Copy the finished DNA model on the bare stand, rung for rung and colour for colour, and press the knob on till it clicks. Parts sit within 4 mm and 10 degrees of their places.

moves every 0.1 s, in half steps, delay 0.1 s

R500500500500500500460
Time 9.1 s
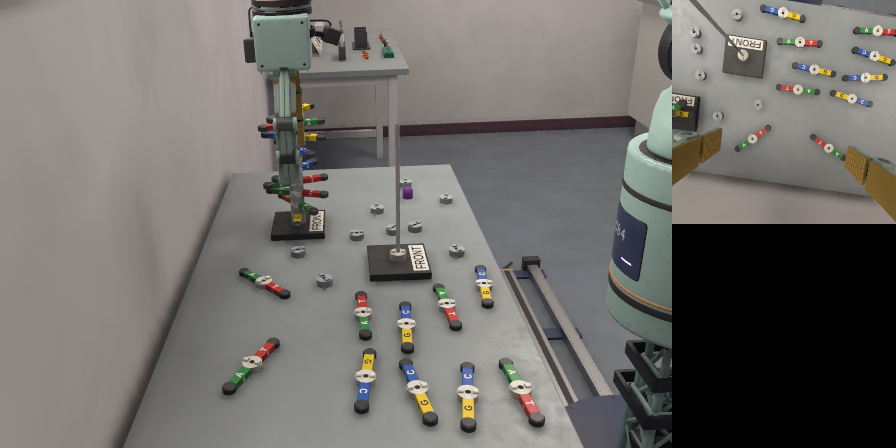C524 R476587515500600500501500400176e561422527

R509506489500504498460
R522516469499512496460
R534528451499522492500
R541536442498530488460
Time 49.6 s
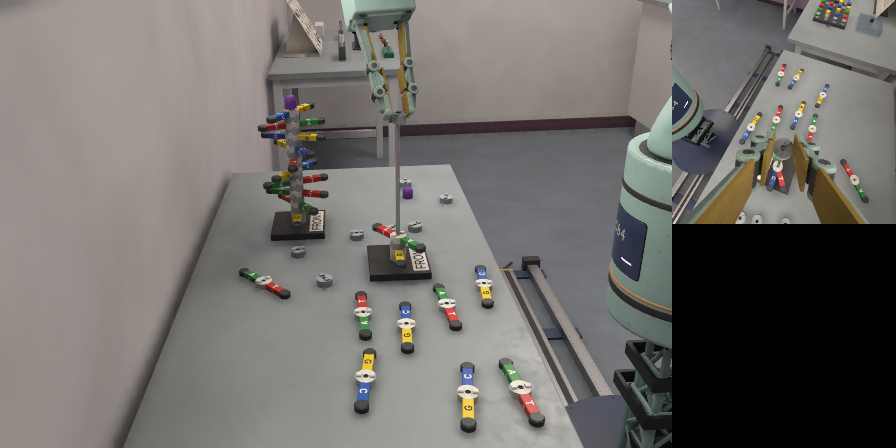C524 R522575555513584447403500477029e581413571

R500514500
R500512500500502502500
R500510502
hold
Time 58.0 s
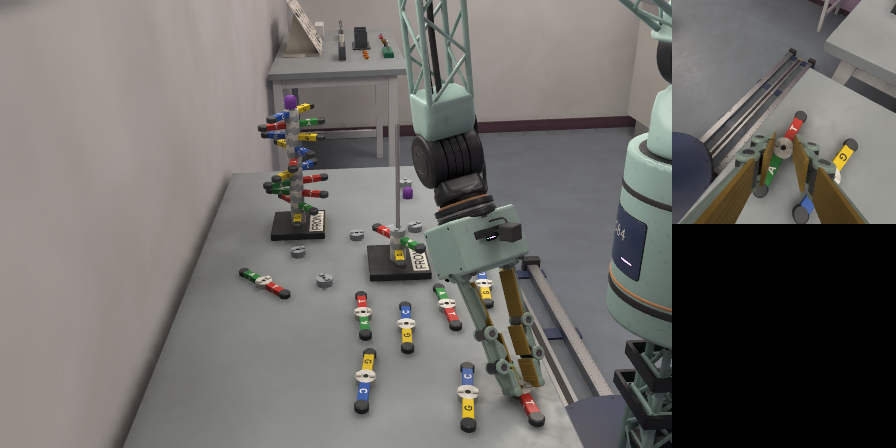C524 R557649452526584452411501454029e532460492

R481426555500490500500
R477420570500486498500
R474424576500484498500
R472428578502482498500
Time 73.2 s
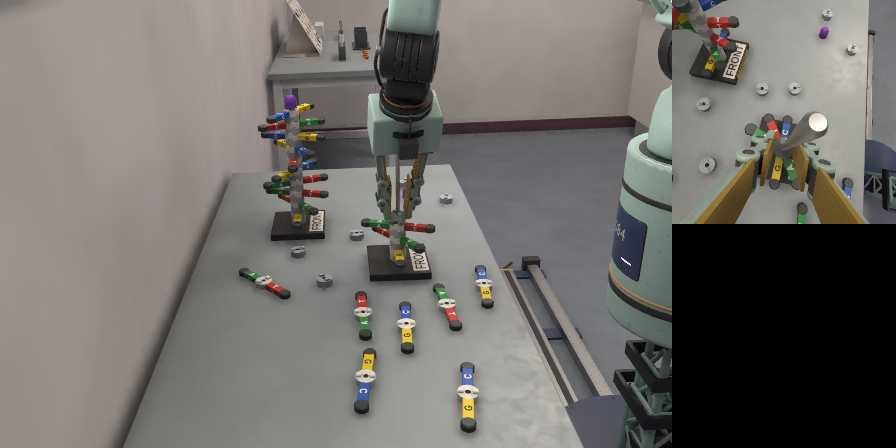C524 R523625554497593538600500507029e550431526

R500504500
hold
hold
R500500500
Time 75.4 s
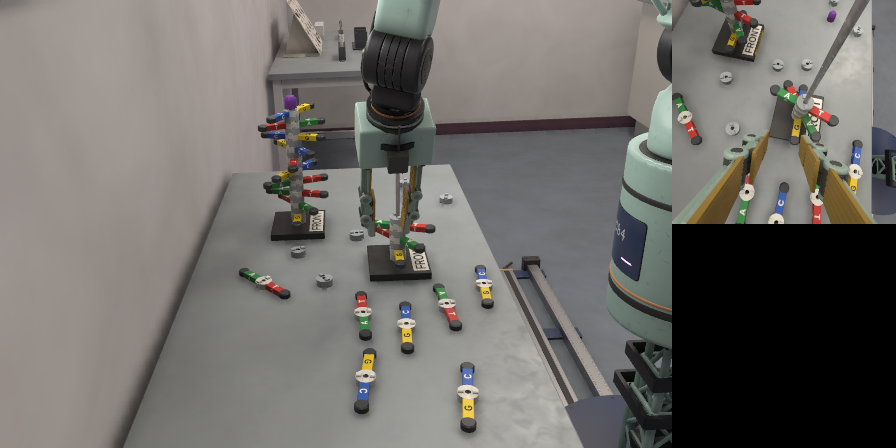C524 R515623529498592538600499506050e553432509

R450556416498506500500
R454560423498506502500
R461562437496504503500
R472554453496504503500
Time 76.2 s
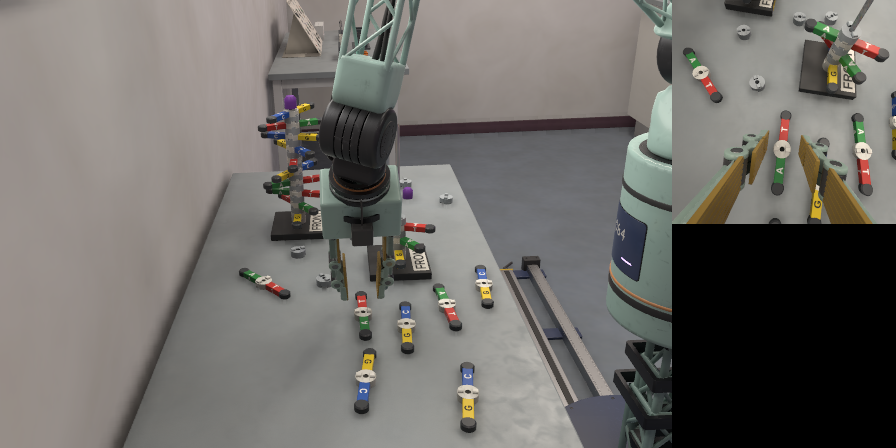C524 R503641507501592539600499501050e539452490

hold
hold
R500522502
R500542502
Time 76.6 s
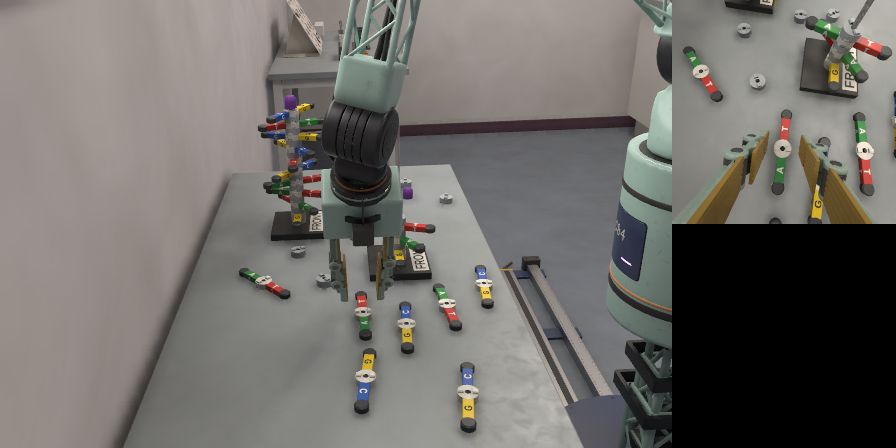C524 R503641507500593538600500501050e539452490

R500548500
R500534498
R500516498
R498508500
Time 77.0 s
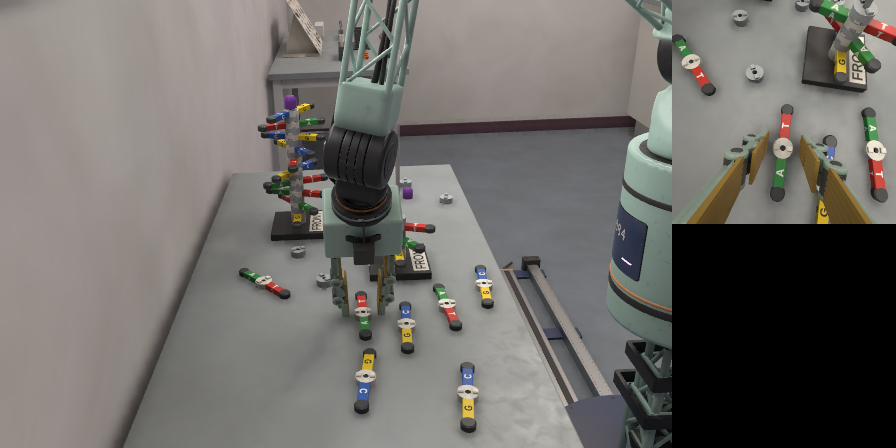C524 R503650507500593538600499501050e535458488

hold
hold
R500500500498498500470
hold
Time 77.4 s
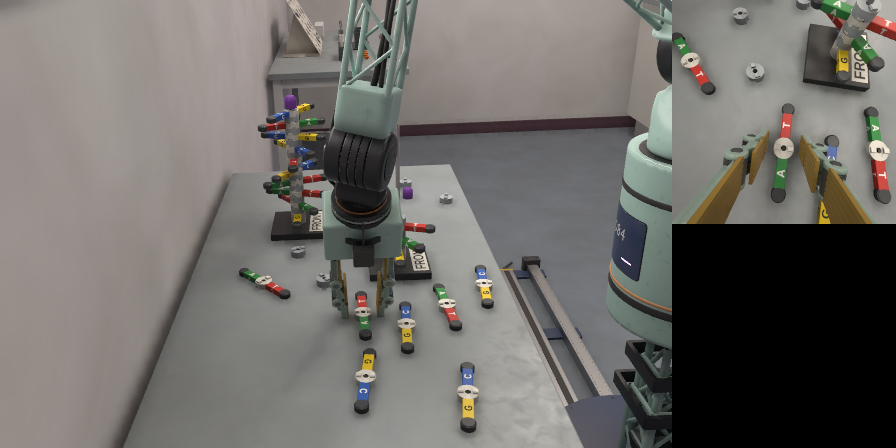C524 R503650507500593538600500501050e534459488

R500500500500500500500
hold
hold
hold
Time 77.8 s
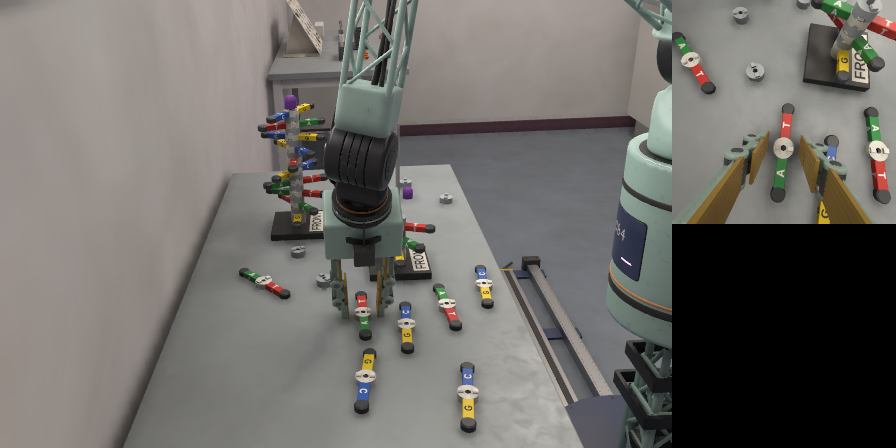C524 R503650507500593537600500501045e534459489

hold
hold
hold
hold
R503474506500506500500
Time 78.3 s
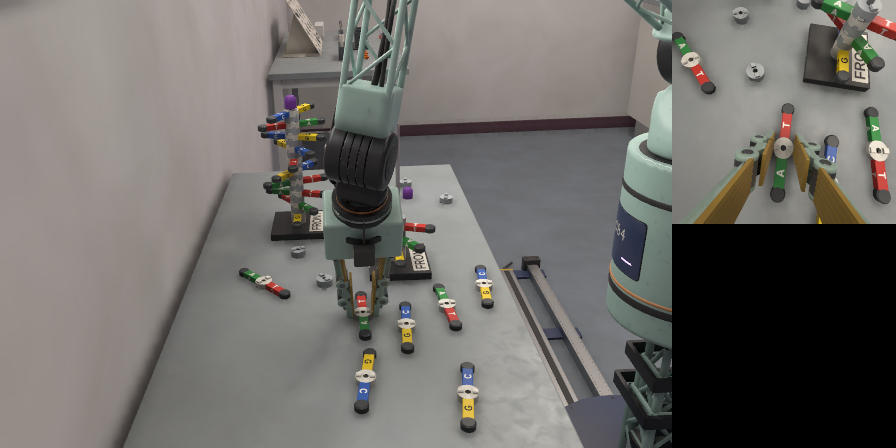C524 R503650507500593537600500501031e534459489

R506448511500516500500
R509420521500528500500
R509412525500536500500
R512402529500540498500
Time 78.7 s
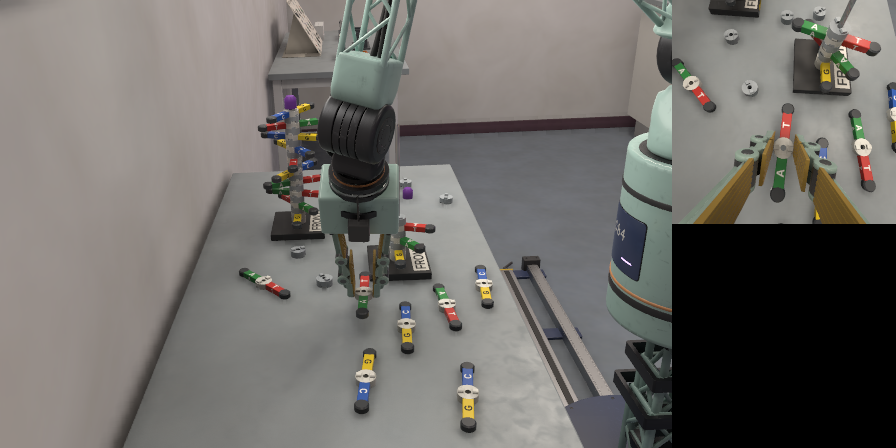C524 R504639510503593537599501488031e539451493

R514398528502540498500
R514398530501540496500
R514396532501540496500
R515394538501542496500
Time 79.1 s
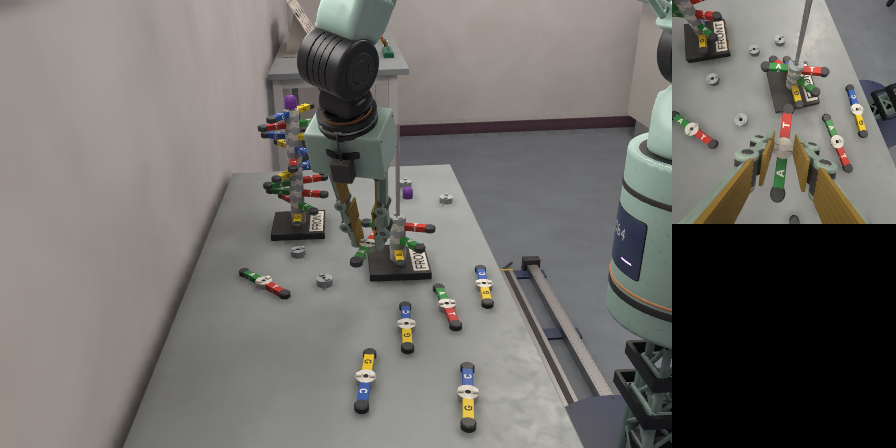C524 R507618516513593534592501461031e548437504

R518394542501542496500
R518398546502540498500
R521402552502540498500
R526410559501540496500
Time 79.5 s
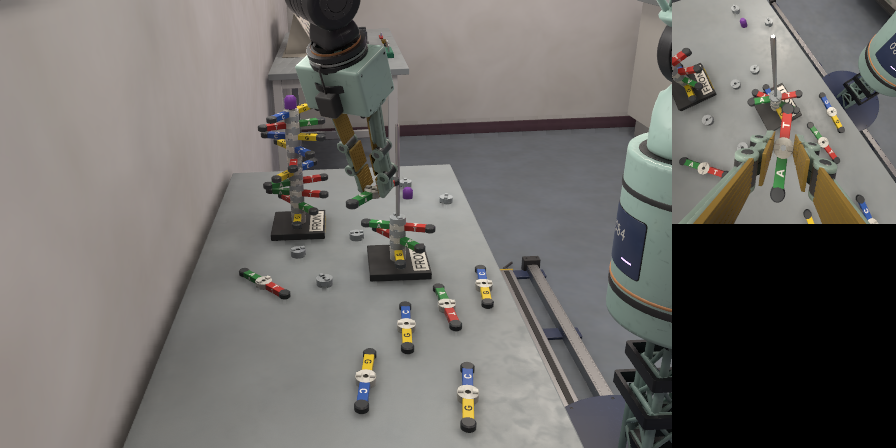C524 R510596525522593528577501436031e560425516

R527418565501540496500
R529430569501540496500
R532438572503540496500
R532450576503540496500
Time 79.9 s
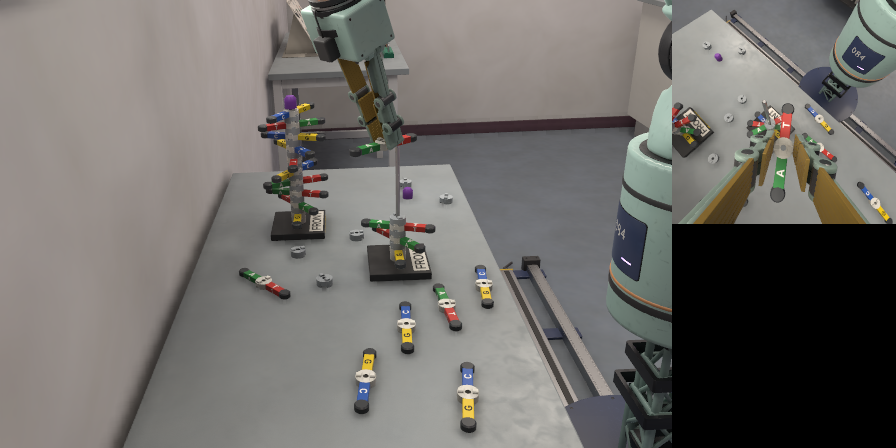C524 R516580538530593520556500417031e570416529

R530460577501540496500
R525478563502532498500
R518494544502522498500
R511504523504510497500
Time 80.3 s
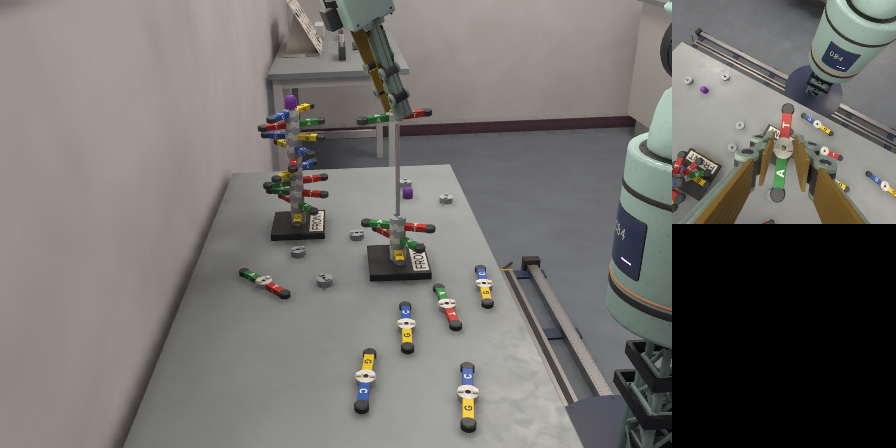C524 R522573552535593511533498406031e577412540

R505506509504504497500
R500504502
hold
hold
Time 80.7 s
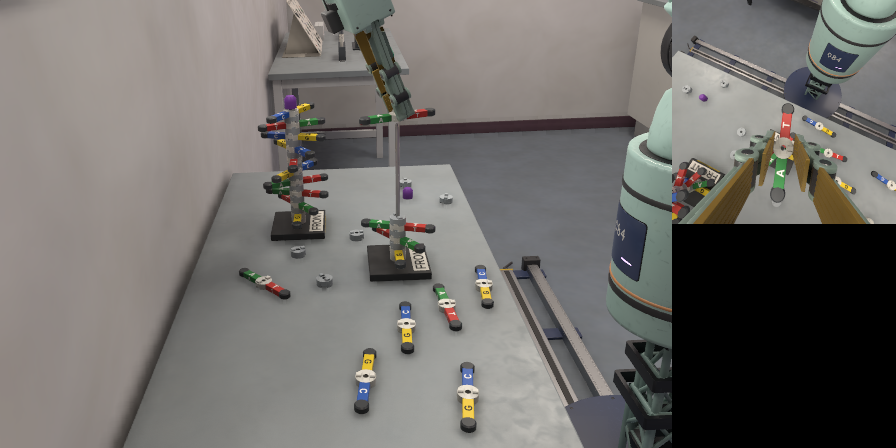C524 R523574554536593511530500405031e576412542

hold
R500502500
R500506500500500502500
R500512500
R500512500
R500512500
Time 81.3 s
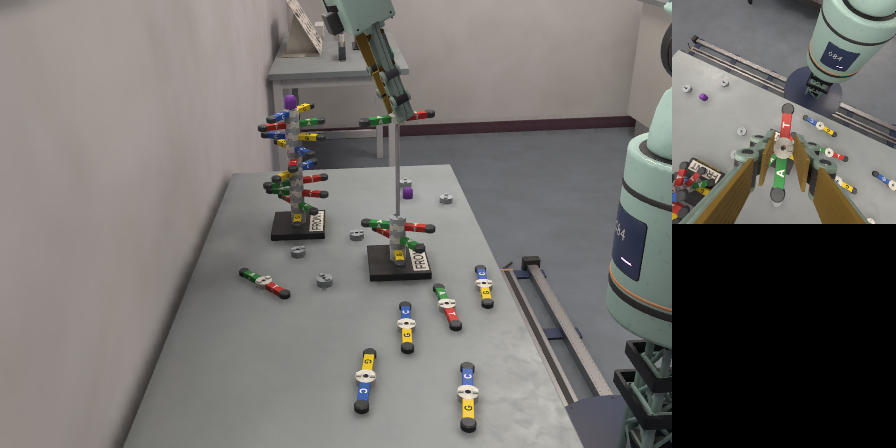C524 R523575554535593511530500405031e575412542

R500512500
R500512500
R500508500
hold
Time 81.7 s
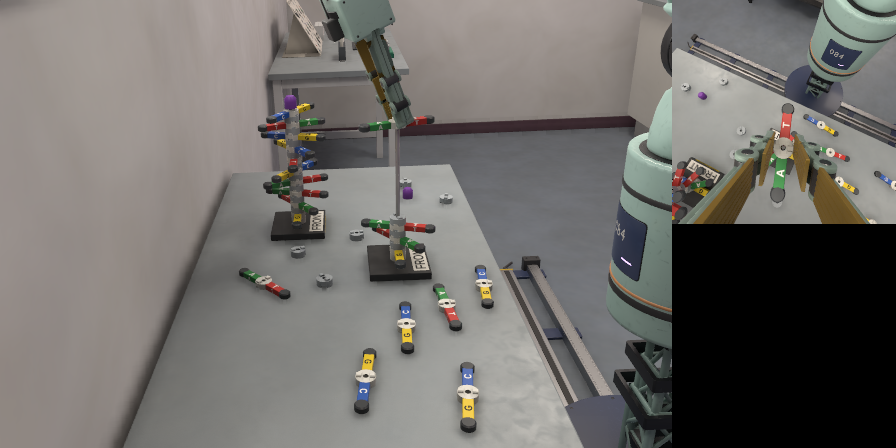C524 R522578554535593511530500405031e574413542

hold
R500526500
R500556500
R498586500
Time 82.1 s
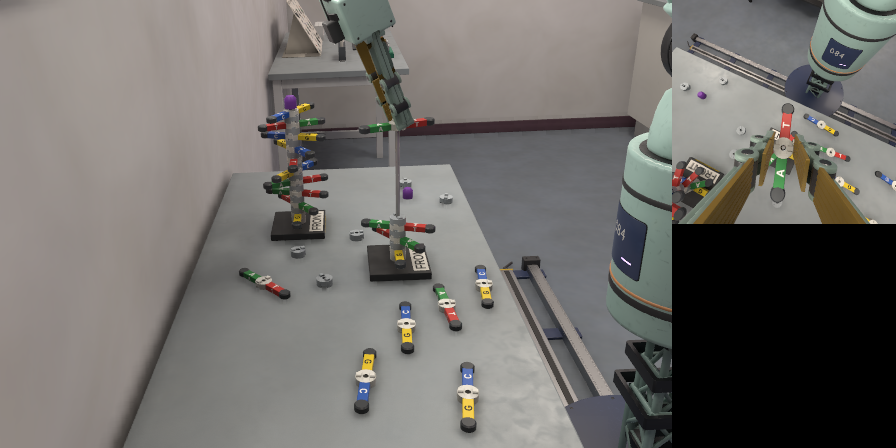C524 R523579554535593511530500405031e572414542

R500598500
R500604500
R500602500
R500594500
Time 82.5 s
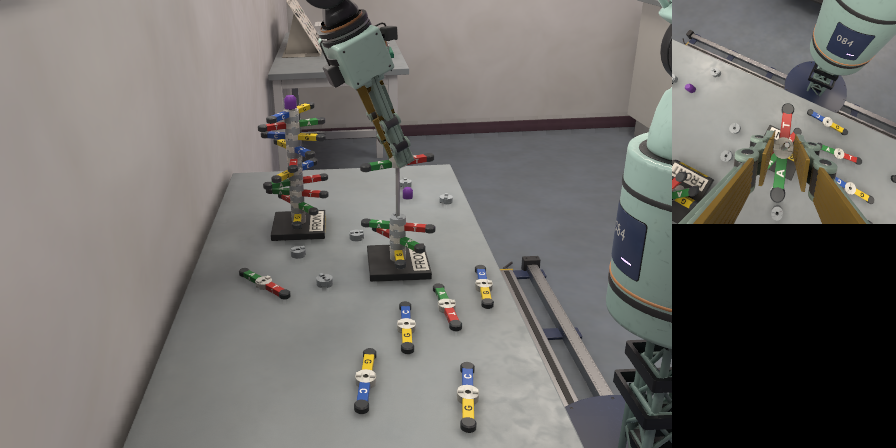C524 R523599554537592511530500405031e558424542

R500584500
R500568500
R500554500
R500538500
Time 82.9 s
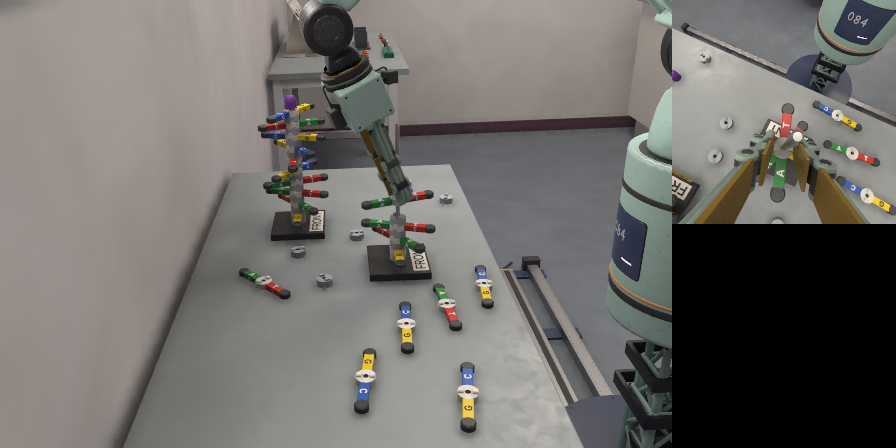C524 R523617554536592511530500405031e546434543

R500526500
R500512500
hold
hold
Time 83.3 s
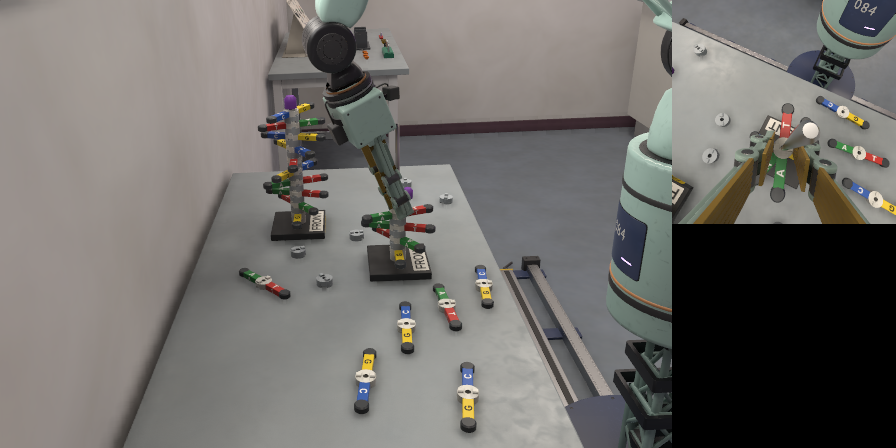C524 R523623554535593511530500405031e543437543

hold
R500502500500500500519
hold
hold
hold
